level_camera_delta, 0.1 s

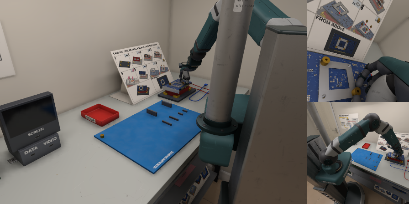R 187 413 1119, 0 100 0, -21 0 98, 7, tips 15 31 106, 21 62 108, 6 44 69. Base. Camera 478, 1 43 90, 100 -2 0

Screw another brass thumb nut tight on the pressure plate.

R500500500500500500496t491503500i507495500m500500499
